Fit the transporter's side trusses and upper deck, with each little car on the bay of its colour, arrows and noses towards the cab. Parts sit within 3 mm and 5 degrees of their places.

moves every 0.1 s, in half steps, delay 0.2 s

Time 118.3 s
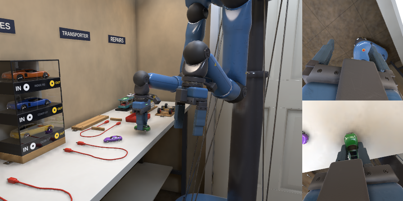C510 R487580511500600500544500590030e546531564 L524555415488598487459507591094e579533475

R479404572491520513500
R473418594489528519500
R466436609489534519500
R466462617493540513500
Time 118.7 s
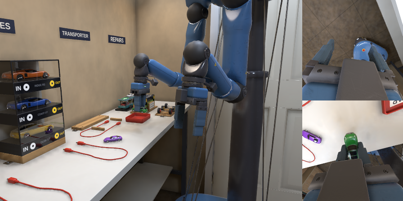C510 R483560522493600494554509584030e547531568 L524555415488598487459507591094e579533475

R468484619496542506500
R468498619500542502500
R466502619502544502500
R468502619502544500500
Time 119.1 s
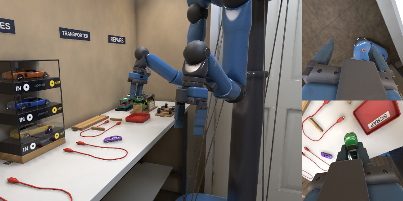C510 R476553548483598493575518564030e552533575 L525554415488598487459507591094e579533475

R470500620500544500500
R470500620500544500500
R468502621500542498500
R468502619500542498500
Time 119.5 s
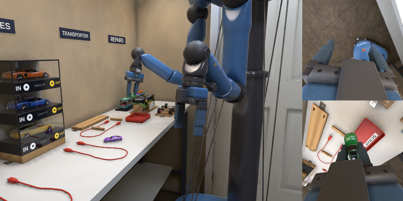C510 R469553574481598498592518536030e551533578 L524555415488598487459507591094e579533475

R470502618500544498500
R470502620500544496500
R470502620500542494500
R472508618497542490500
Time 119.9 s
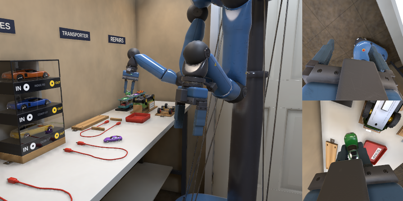C510 R461553603484599503599516501030e541531584 L524555415488598487459507591094e579533475

R474516616495540486500
R477522606493532482500
R480526590493524482500
R486522563495518490500
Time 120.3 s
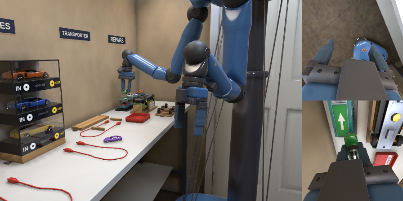C510 R456556625493600502597507475030e531527592 L525555415488598487459507591094e579533475

R491512539500512498500
R497504518
hold
R500500500
